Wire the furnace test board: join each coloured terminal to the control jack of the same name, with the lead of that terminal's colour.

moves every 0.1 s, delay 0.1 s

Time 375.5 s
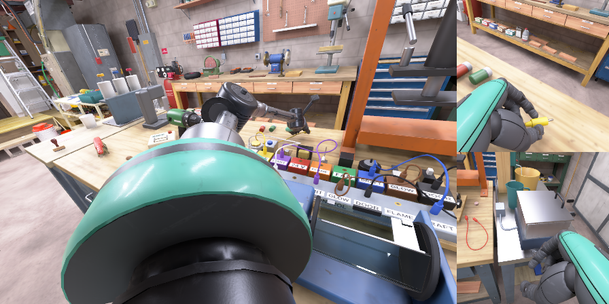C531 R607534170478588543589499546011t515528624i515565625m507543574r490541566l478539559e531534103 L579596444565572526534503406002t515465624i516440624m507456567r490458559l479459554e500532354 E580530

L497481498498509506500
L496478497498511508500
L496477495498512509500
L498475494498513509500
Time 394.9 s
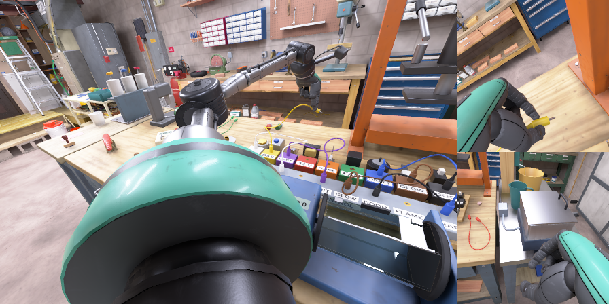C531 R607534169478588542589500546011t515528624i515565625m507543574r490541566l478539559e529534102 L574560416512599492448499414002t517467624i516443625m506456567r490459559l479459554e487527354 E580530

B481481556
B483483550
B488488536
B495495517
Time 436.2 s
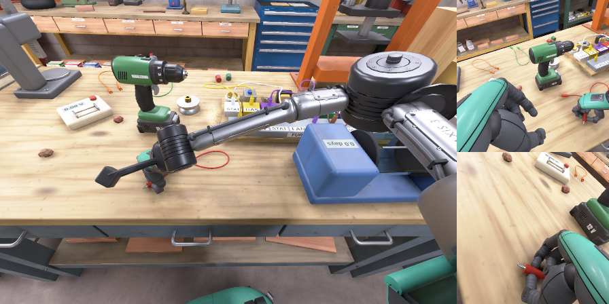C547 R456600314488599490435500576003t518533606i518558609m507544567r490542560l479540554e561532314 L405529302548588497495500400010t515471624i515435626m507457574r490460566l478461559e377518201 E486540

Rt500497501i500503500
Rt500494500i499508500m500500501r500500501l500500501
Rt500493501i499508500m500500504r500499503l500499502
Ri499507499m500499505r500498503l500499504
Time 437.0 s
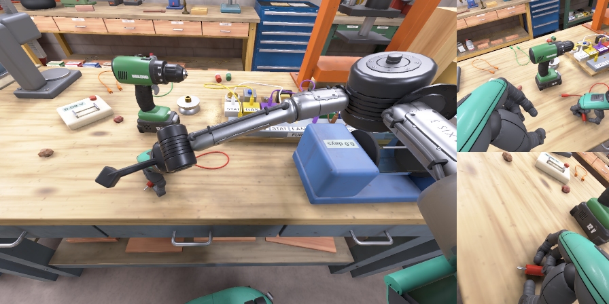C547 R456600314488599490435500576015t517526607i517567608m507544574r490540565l478539559e561532314 L405529302548588497495500400010t515471624i515435626m507457574r490460566l478461559e377518201 E486540

R500491500t500507498i501494498m500500497r500500497l501500497e501492500
R500481500i501495498m500500497r500500497l501500497e503487500
R500475500t500504499i500497499m500500497r500500497l501500498e502486499
R500473500t500497502i499504502m500500502r500500502l500500502e503486499
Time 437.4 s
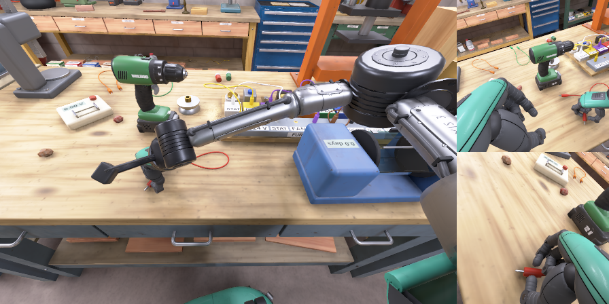C547 R456594313488599490435500576005t518533605i518561605m507544571r490540563l479539556e561528314 L405529302548588497495500400010t515471624i515435626m507457574r490460566l478461559e377517201 E486540

R500474500r500500502l500500502e504487499
R500481500r500500502e503490499
R500488500m499500502r500500502l500500502
R500496500t500499500
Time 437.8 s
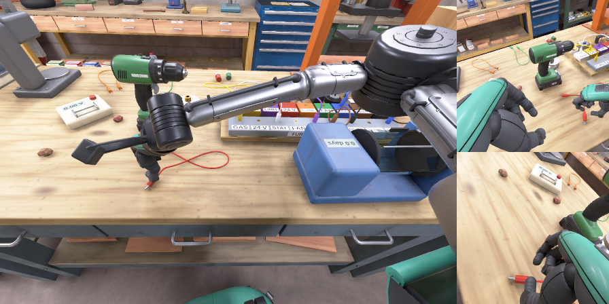C547 R456585314488599490435500576010t518529607i517565608m507543573r490540564l479539558e562523313 L405528302548588497495500400010t515471624i515435626m507457574r490460566l478461559e377517201 E486540

Rm500500501
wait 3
Rt500499501i500501502
Rt500494508i498509511
Rt500481517i497523517
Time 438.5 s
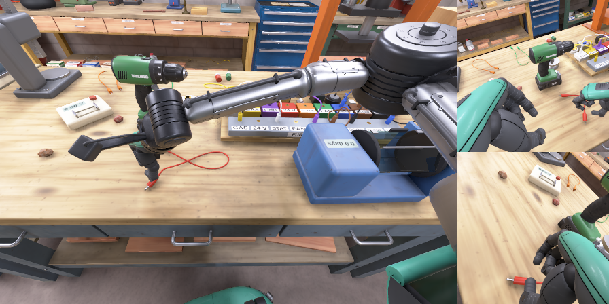C547 R456585314488599490435500576012t518528607i517567610m506543574r490540566l479539560e562523313 L405529302548588497495500400010t515471624i515435626m507457574r490460566l478461559e377517201 E486540

Rt499470516i498531513
Rt499469507i500525504
Rt499479500
Rt499490498i501506498
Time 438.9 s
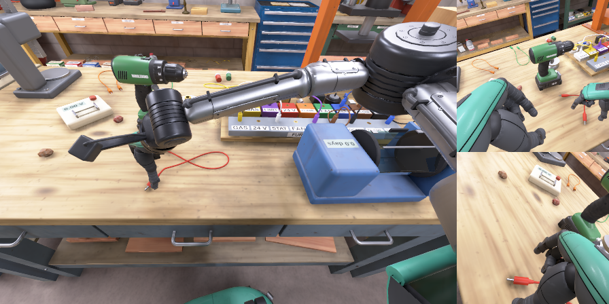C547 R456585314488599490435500576063t517495625i515601625m506543574r490540566l479539560e562523313 L405529302548588497495500400010t515471624i515435626m507457574r490460566l478461559e377517201 E486540

Rt498496499
hold
Rt499499500
hold
R501494501499499502500t500505501i500495500
R501485502497497503500t500511501i500489500
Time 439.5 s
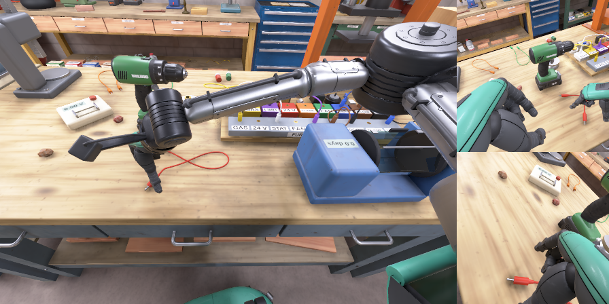C547 R456585314488599489435500576069t515488623i515601625m506543574r490540566l479539560e563523313 L405529302548588497495500400010t515471624i515435626m507457574r490460566l478461559e377517201 E486540

R503476505495494505500t500515501
R505469509493492507500t500513500i500494498
R508472516492490508500t500512500i500493499
R512483525491490508500t500513500i500488500
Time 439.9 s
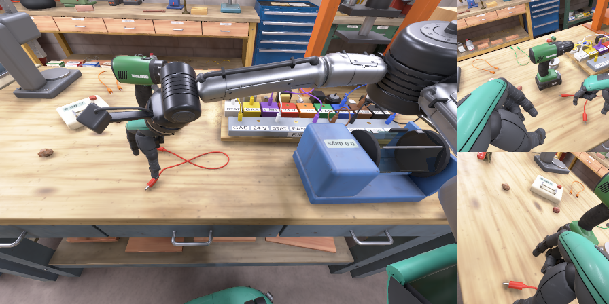C547 R457574316481596480428500569047t515505624i515589625m506543574r490540566l479539560e572523312 L405529302548588497495500400010t515471624i515435626m507457574r490460566l478461559e377518201 E486540

R513501527490490508500t500513500i500487500
R510519522491490508500t500511500i500487500
R506527515492492507500t500509500i500488500e506526499
R504525508494494505500t500508500i500490500
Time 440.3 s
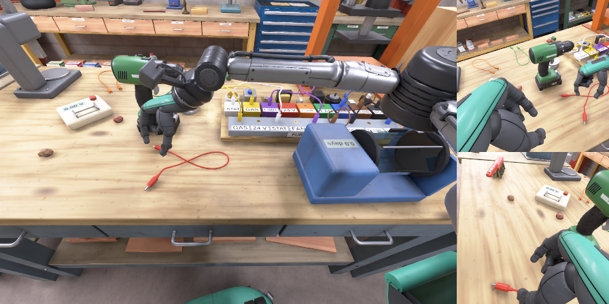C547 R461576325474590464419500558023t515520624i515573625m506543574r490540566l479539560e577533311 L405529302548588497495500400010t515471624i515435626m507457574r490460566l478461559e377518201 E486540

R502517503497496503500t500508500i499496500
Rt500503500i499497500
R500501500500500500500t500499500i500499500
Rt500504499i501494499m500500499r500501499l500500499
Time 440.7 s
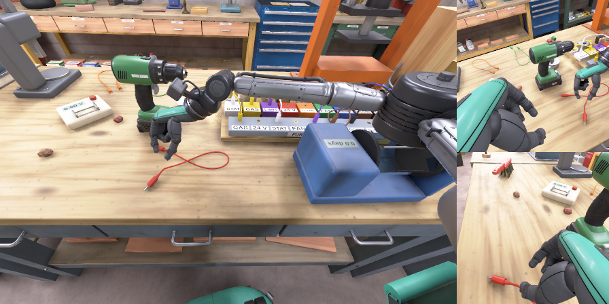C547 R462582327473587458416500554013t515527624i515566625m506543574r490540566l479539560e578537310 L405528302548588497495500400010t515471624i515435626m507457574r490460566l478461559e377517201 E486540

Rt500502500i500499500m499500500r500501500l500499500
R498503495t500503499i500498499l500500499
R495509487500500501500t500500501i500502500r500500501l500500501
R491515479499500503500
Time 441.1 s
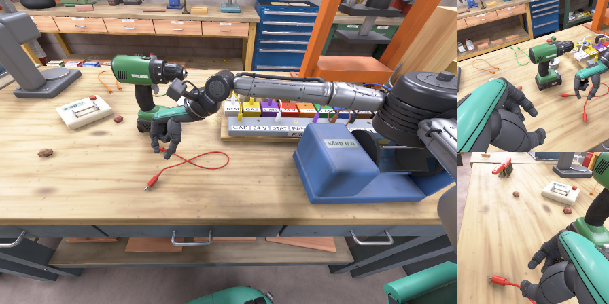C547 R462583325473587459416500554009t515529624i516563625m506543574r490541566l479539559e577537310 L405529302548588497495500400010t515471624i515435626m507457574r490460566l478461559e377517201 E486540

R489520474499500503500
R490522477500500503500i499501501m501500500
R494519486e497505500
R498515494t500500499l500500499
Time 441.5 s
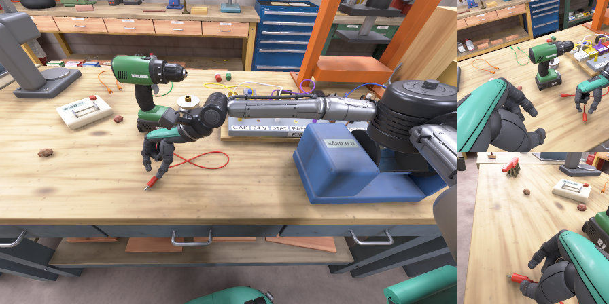C547 R457591316469585458416496554011t515529625i515565625m506544574r490540566l478539560e576541311 L405529302548588497495500400010t515471624i515435626m507457574r490460566l478461559e377517201 E486540

R499510498
R500507500
hold
hold
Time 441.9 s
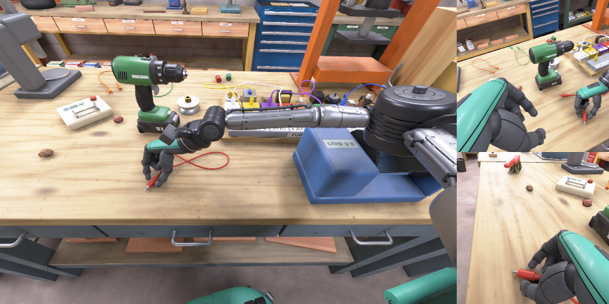C547 R457595315469585458416496554010t516529624i515565626m507544574r490540566l478539559e576542311 L405529302548588497495500400010t515471624i515435626m507457574r490460566l478461559e377518201 E486540

hold
Rt499503501i501494500
hold
R500503499t499504500i501493500
Rt498506500i500494500
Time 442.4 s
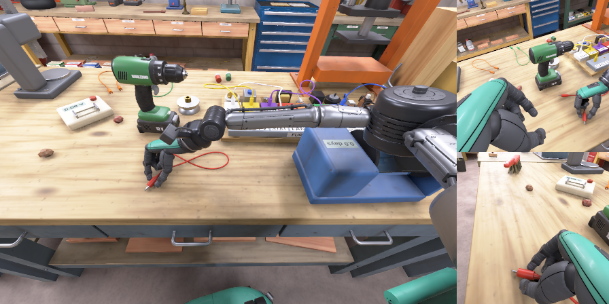C547 R457595316469585458416496554006t517531625i516560626m507544574r490540566l478539559e575542311 L405529302548588497495500400010t515471624i515435626m507457574r490460566l478461559e377518201 E486540

Rt498506500i500494500
Rt498503499i500496499
Rt498506497i501492496m500500498r500500498l501500499
Rt499510496i502488495m500500497r500500497l501500497
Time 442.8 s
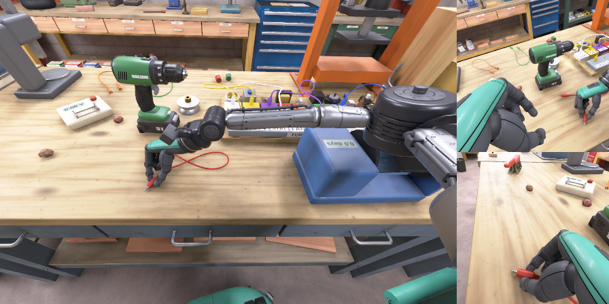C547 R457595315469585458416496554003t517532625i516557626m507544574r490540566l479539559e576542311 L405529302548588497495500400010t515471624i515435626m507457574r490460566l478461559e377518201 E486540

R500500500t499512496i502488495m500500497
R500494500i502489496m500500497r500500497l501500497
R500489501m500500497r500500497
R500486500t500508498i501492498m500500497l500501498
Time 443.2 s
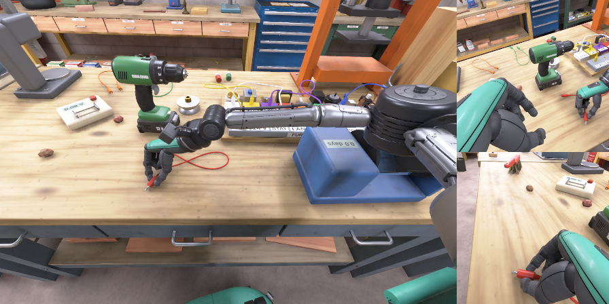C547 R457593315469585458416496554002t516533624i516556625m507544570r491540562l479539555e576541310 L405529302548588497495500400010t515471624i515435626m507457574r490460566l478461559e377518201 E486540

R500486499t500505499i500495499m500500497r499500497l500500498
R500487500m500500497l500501498
R500490500i501495498r500501498l500501499
hold
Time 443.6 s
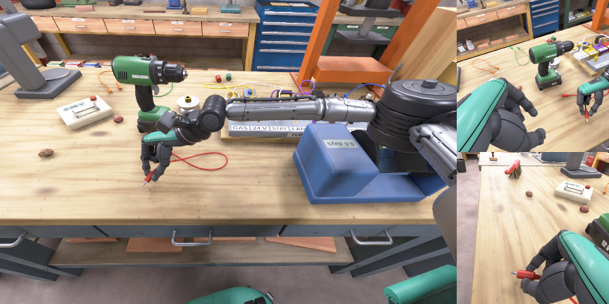C547 R457588315469585458416496554003t516532625i516556626m507544566r490540559l479540553e576539311 L405529302548588497495500400010t515471624i515435626m507457574r490460566l478461559e377518201 E486540

hold
hold
R508493501503502498500
R516485501506504496500t502506498m500500501r499501501l500500501
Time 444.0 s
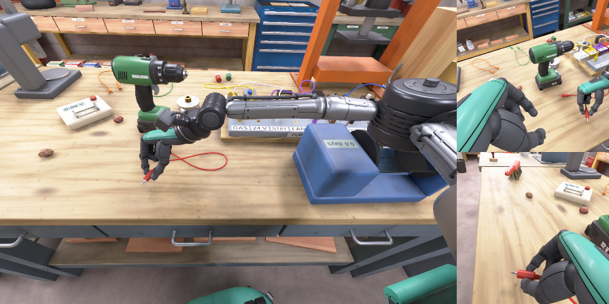C547 R458587315470586460417496555003t516532625i516557626m507544566r490541559l479541553e577538310 L405529302548588497495500400010t515471624i515435626m507457574r490460566l478461559e377518201 E486540

R525479501510506493500t502507498i501494498e520474494
R531476502512507491500t502508498i501493498m499500500r500501500e522472492
R534475504513507490500t501508498i501492497m500501498r500501498l500500499e521475490
R536477507513507489500t500509498i501491497l500501498e522478488
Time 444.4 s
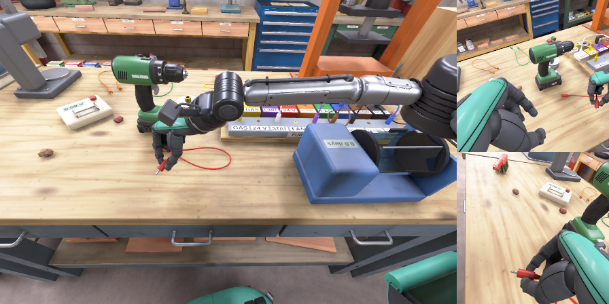C547 R469578317475594475421496562003t517533624i516557626m506544567r490542559l478541554e584530308 L405529302548588497495500400010t515471624i515435626m507457574r490460566l478461559e377517201 E486540

R536479510513507489500t501510497i502489496m500501497r500501498
R536483512513507488500t501512496i502489496r500501498l500501498
R537486514513507488500
R538487516512508488500
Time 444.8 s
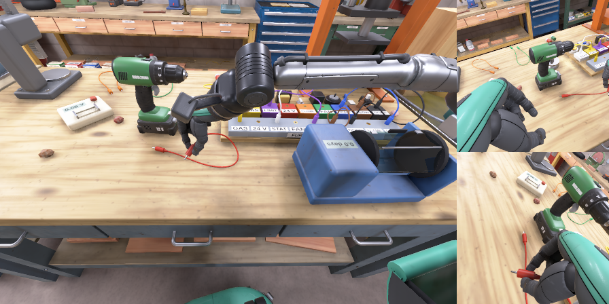C547 R487570324491600499429494570003t517533624i516556625m506545563r490543556l478542551e595521302 L405529303548588497495500400010t515471624i515435626m507457574r490460566l478461559e377518201 E486540

R538489518511508487500t501511497e513489490
R537490519511508486500e510488490
R537490520512508486500
R536491520511507486500
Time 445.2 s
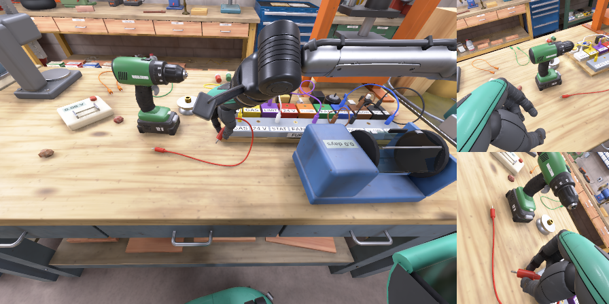C547 R504565332511598516437494577003t516533624i516556625m506545563r490543556l478542551e600517297 L405528302548588497495500400010t515471624i515435626m507457574r490460566l478461559e377517201 E486540

R533491522510507486500
R530494522510508486500
R526496524510508486500
R521498527509507487500
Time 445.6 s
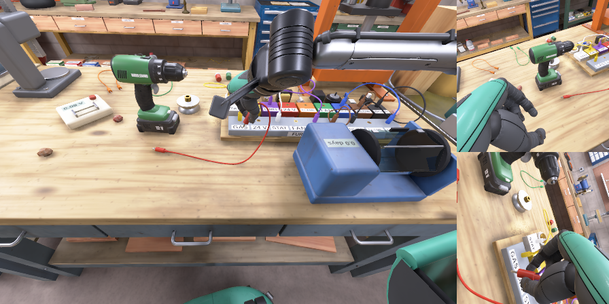C547 R518562342532590528445494583003t517533624i516556625m506545563r490543556l478542551e601516296 L405528302548588497495500400010t515471624i515435626m507457574r490460566l478461559e377517201 E486540

R515501530508507487500e488493508
R511503531508507487500
R506504533508507487500
R502506535507506488500
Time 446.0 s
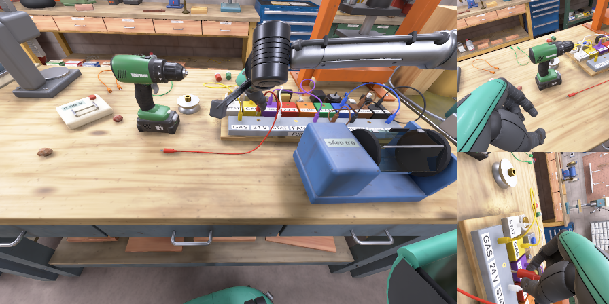C547 R524562354549581533452494587003t517533624i516556625m506545563r490543556l478542551e597514298 L405528302548588497495500400010t515471624i515435626m507457574r490460566l478461559e377517201 E486540

R501510534506506488500
R501513531506505489500
R501519519504503493500e482504510
R500522507e489506506
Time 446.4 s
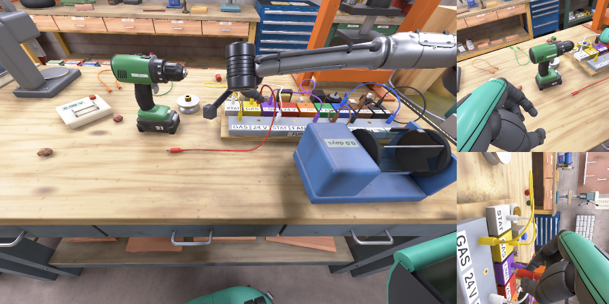C547 R525567369565568534459494591003t517533624i516556625m506545563r490543556l478542551e584515306 L405528302548588497495500400010t515471624i515435626m507457574r490460566l478461559e377517201 E486540

R500523501t501510497i501491497m500500499e497507503
R500521499t502506498i501494498
R500511500t501505499i500495499m500499501r500499501l501499501
Rm500499503r500499502l501499502
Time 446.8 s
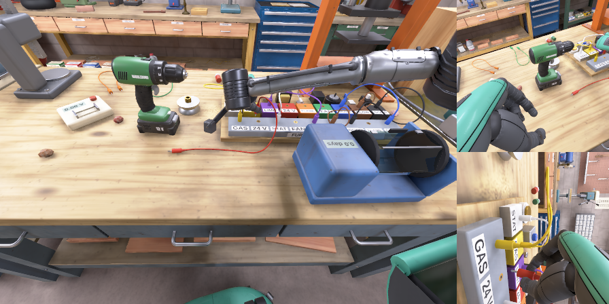C547 R525576369565567535459493591003t518533624i516557626m506545563r490543556l478542551e582518308 L405529302548588497495500400010t515471624i515435626m507457574r490460566l478461559e377518201 E486540

Rm500499503r500499502
Ri501494498
R501500499
R502501499498500499500
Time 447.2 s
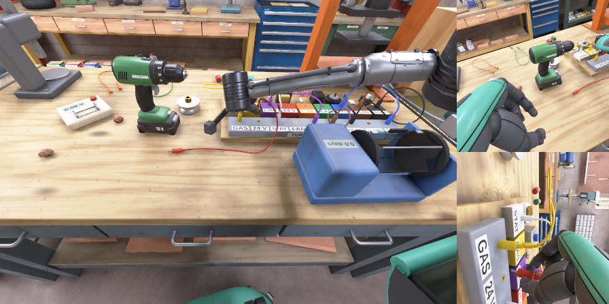C547 R525576369565567535458493591003t518532624i516557626m506544566r490542558l479541553e582518307 L405529302548588497495500400010t515471624i515435626m507457574r490460566l478461559e377518201 E486540

R504502498496500497500
R505502498496500496500
R506502499496500497500
R504503499497500498500
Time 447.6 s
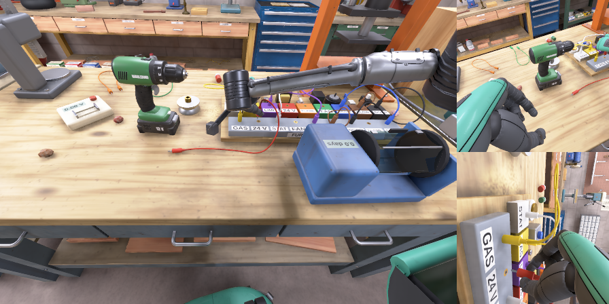C547 R527577368568566532458499591003t518532624i516557626m506544566r490542558l479541553e583518307 L405529302548588497495500400010t515471624i515435626m507457574r490460566l478461559e377518201 E486540

R502504499
R501504499499500499500
R500501500
Rt498506498i501493498m500500501r500500501l500500501
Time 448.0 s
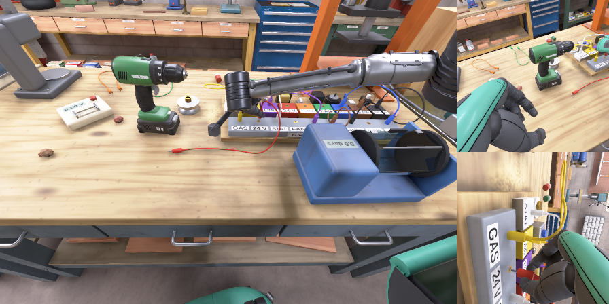C547 R528578368569566530458503591003t518532624i516557626m506544566r490542558l479541553e583519307 L405529302548588497495500400010t515471624i515435626m507457574r490460566l478461559e377518201 E486540

hold
hold
hold
hold
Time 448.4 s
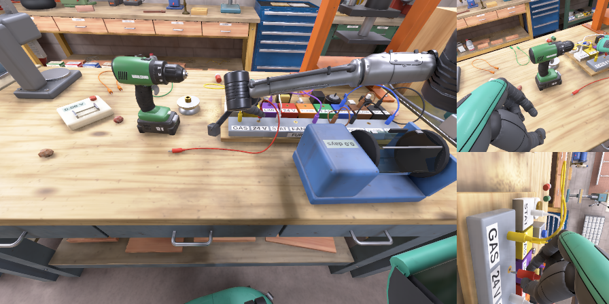C547 R527578368569566530458503591003t516532624i516557626m506544567r490542559l478541554e582519308 L405529302548588497495500400010t515471624i515435626m507457574r490460566l478461559e377518201 E486540

R499500500
hold
R499502500
R499504500
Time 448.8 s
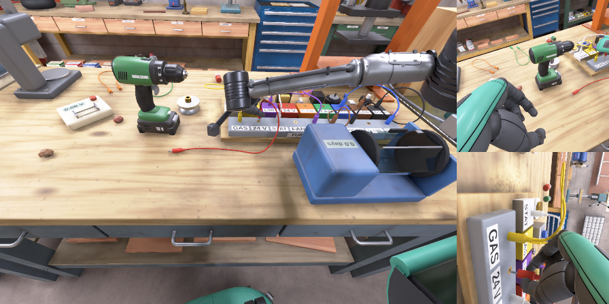C547 R527579368569566530458502591003t516532624i516557626m506544567r490542559l478541554e582519308 L405529302548588497495500400010t515471624i515435626m507457574r490460566l478461559e377518201 E486540

hold
hold
Rt499507498i501492497
Rt500506499i501494498
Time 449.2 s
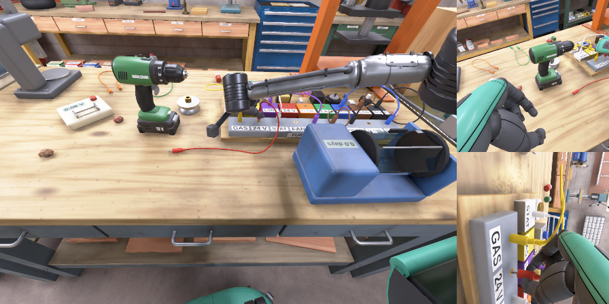C547 R527579368569566530458502591003t516532624i516556626m506544567r490542559l478541554e582519308 L405529302548588497495500400010t515471624i515435626m507457574r490460566l478461559e377518201 E486540

hold
hold
hold
hold
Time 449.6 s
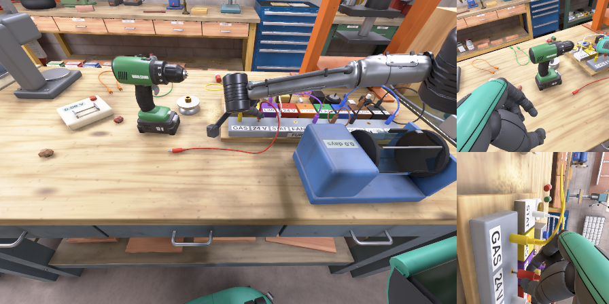C547 R527579368569566530458502591003t516532625i516557626m506544567r490542559l478541554e582519308 L405529302548588497495500400010t515471624i515435626m507457574r490460566l478461559e377518201 E486540

R501500498t500508498i501492498
R501501496t500512497i502488496m500500499r500500499
R501504497t501515495i503484494m500500498r500500498l500500498
R501506498t501518494i504480492m500500497
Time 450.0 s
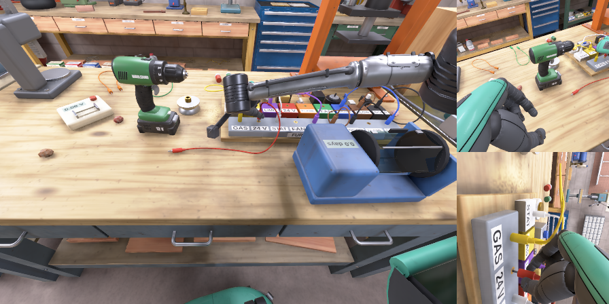C547 R527579368569566530458502591002t516534624i516557626m506544566r490542559l478541554e582519308 L405529302548588497495500400010t515471624i515435626m507457574r490460566l478461559e377518201 E486540

R501509498t501521493i504478491m500501498r500501498l500501498
R502510498t501523491i502475488m500501498
R503511497t503525490i500472487
R504512497t504528488i505470485r499500499
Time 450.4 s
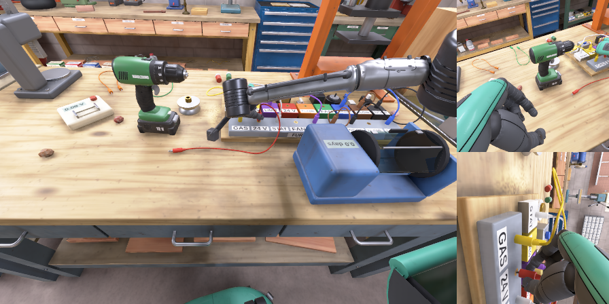C547 R527581367568566531458501591001t514535624i516557626m507545563r490543557l478542551e582521308 L405529302548588497495500400010t515471624i515435626m507457574r490460566l478461559e378518201 E486540

R504513497
R504515498i506469485e499502501
R505514498
hold
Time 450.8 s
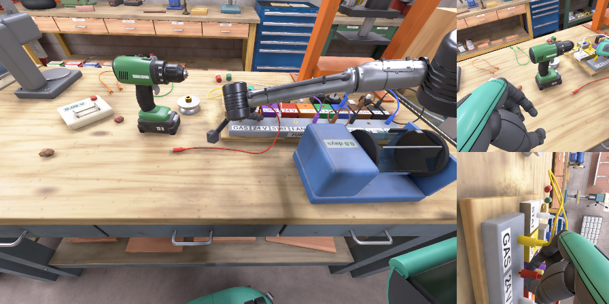C547 R527582367568566532458500591000t511536624i516558626m507545563r489543556l478542551e582520309 L405529302548588497495500400010t515471624i515435626m507457574r490460566l478461559e378518202 E486540

R504509499
R504506500
R503502501
R503500501
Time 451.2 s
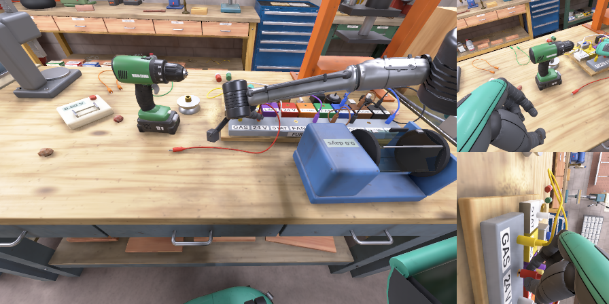C547 R527581367568566531458501591001t513536624i516557626m507545563r489543556l478542551e582520308 L405528302548588497495500400010t515471624i515435626m507457574r490460566l478461559e378517201 E486540

R502500500
hold
hold
Rt504525490i505472487m500500501
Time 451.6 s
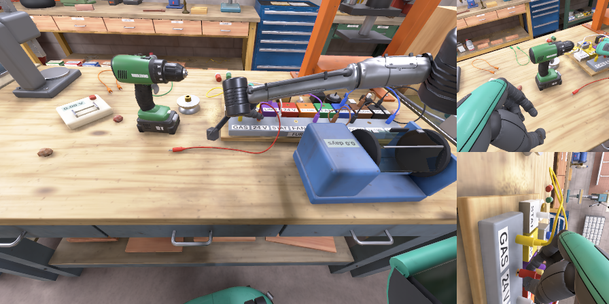C547 R527581367568566530458502591001t514535624i516557626m507545563r489543556l478542551e582520308 L405528302548588497495500400010t515471624i515435626m507457574r490460566l478461559e377517201 E486540

Rt503513495i503485493m500501503r500500502l500499501
Rt502499499i500501498m500497507r501498507l501499504
Rt501494500i499507499m500498509r501498505l501498505
Rt501494501i498507500
Ri498506500m500501504r500500502
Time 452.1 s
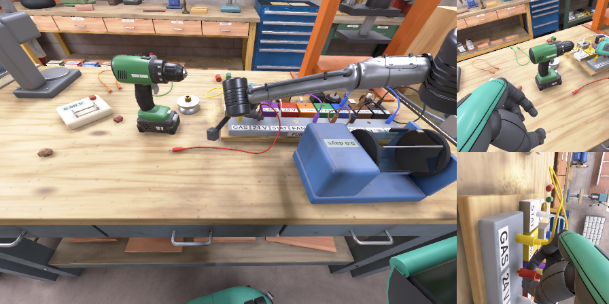C547 R527581367569566530458502591006t515532624i516562625m507543571r490541562l478540556e582520308 L405528302548588497495500400010t515471624i515435626m507457574r490460566l478461559e377517201 E486540

Rl500500502
Rt499500500i499502500r500500502
Rr500500502l500500502
R500500500t500501500r500500502
R500498500499501503500i499499500
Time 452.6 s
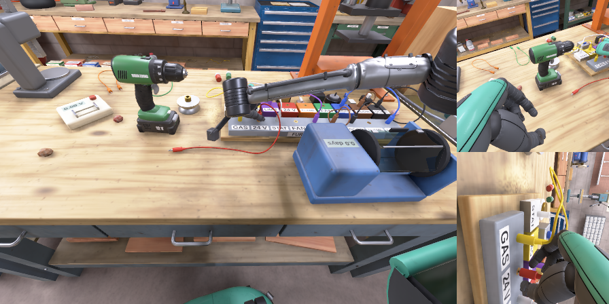C547 R527581367569566530458502591012t515529625i515566625m507544574r490541564l478540558e582520308 L405528302548588497495500400010t515471624i515435626m507457574r490460566l478461559e377517201 E486540

R501496501498501509500l501500501
R502494501496500514500i500499500
R504493501495500517500i500499500
R504492501495500518500i500499500e524499487
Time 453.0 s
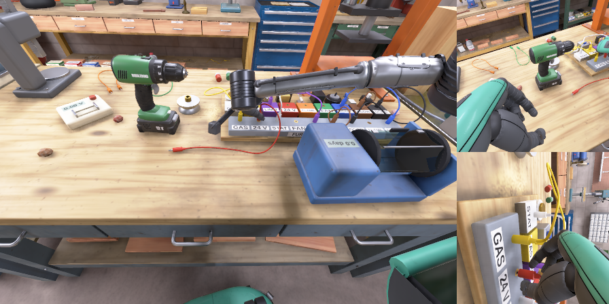C547 R527580367558577526459500591011t515529625i515566626m507544574r490541565l479540559e589520305 L405528302548588497495500400010t515471624i515435626m507457574r490460566l478461559e377517201 E486540

R504493501495499519500i500499500r500499501
R503492501495499519500
R504494501495499519500
R504494502496499518500
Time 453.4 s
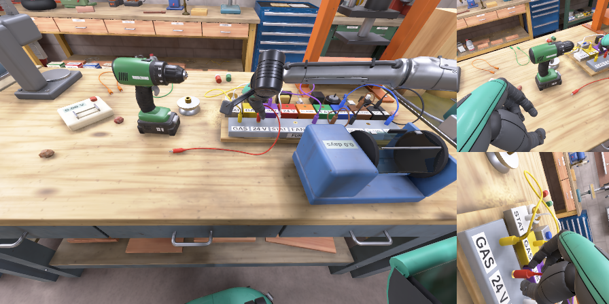C547 R527579368537590521459496591010t515529625i515565626m507544574r490540566l479540560e597522300 L405529303548588497495500400010t515471624i515435626m507457574r490460566l478461559e377518201 E486540

R504495501496499515500
R502496501497499511500
hold
R500500500
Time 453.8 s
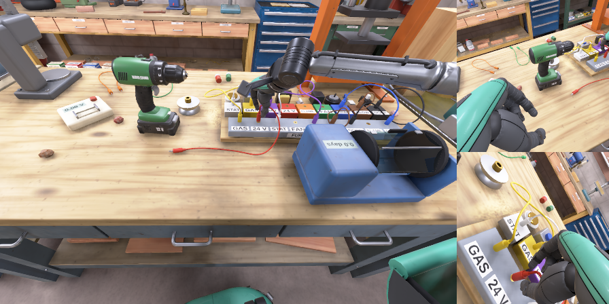C547 R528576368515598516458492591010t515529625i515565626m507544574r490540566l479540560e604524295 L405529303548588497495500400010t515471624i515435626m507457574r490460566l478461559e377518201 E486540

hold
hold
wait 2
R500500499
hold
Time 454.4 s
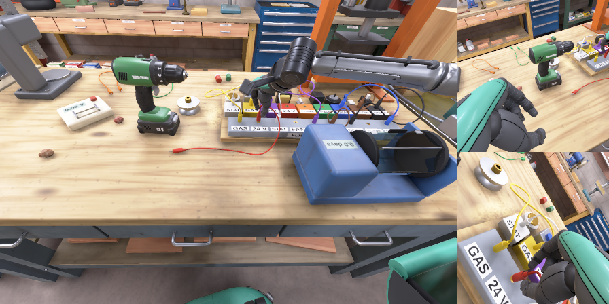C547 R528577368515598516458492591010t515529625i515565626m507544574r490540566l479540560e605524295 L405529303548588497495500400010t515471624i515435626m507457574r490460566l478461559e377518201 E486540

hold
R501500500
hold
R500500500
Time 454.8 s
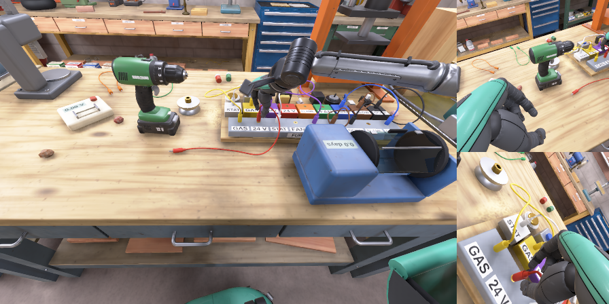C547 R528577368515598516458492591010t515529625i515565626m507544574r490540566l479540560e605524294 L405529303548588497495500400010t515471624i515435626m507457574r490460566l478461559e377518201 E486540

R499500500
R498499500t500504500i500497500
Rt500506500i501494500
Rt500506500i501494500
Rt500506500i501494500
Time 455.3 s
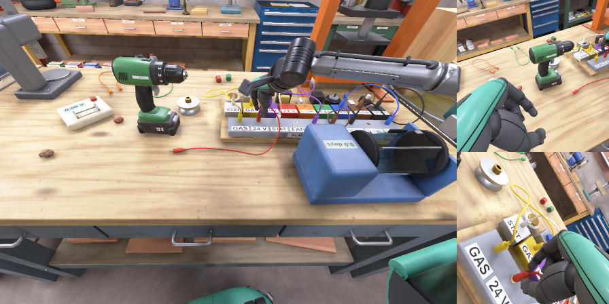C547 R527577368515598516458492591004t515534625i516561626m507544574r490540566l479540560e604524295 L405529303548588497495500400010t515471624i515435626m507457574r490460566l478461559e377518201 E486540

Rt500505500i501494500
Rt500506500i501494500
Rt500503499i500498499
R501500500t501507497i501494497m500500499r500500499l500500499
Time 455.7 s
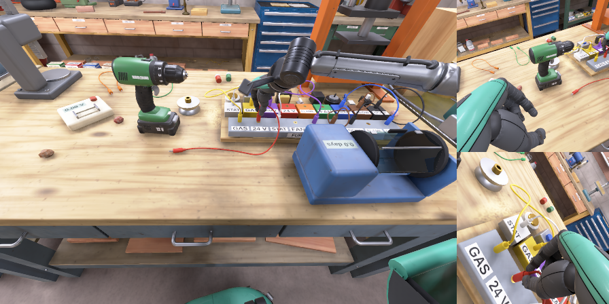C547 R527576368515598516458492591000t515538625i516556627m507544574r490540566l479540560e604524295 L405529303548588497495500400010t515471624i515435626m507457574r490460566l478461559e377518201 E486540

R502501500t501514495i502486495m500500497r500500497l500500497
R501502500
R501505500m500500497r500500497l501500497
R501507499m500500497r500500497
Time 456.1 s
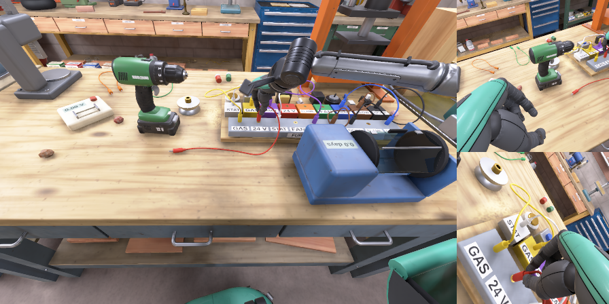C547 R528577368515598516458491591000t515539625i516555626m507544571r491540564l479540557e605525295 L405529303548588497495500400010t515471624i515435626m507457574r490460566l478461559e377518201 E486540

R501509499m500500497r500500497l500500498
R501511500m500500497r500500497l500500498
R502513500
R502514500m500500497r500500497l500501498
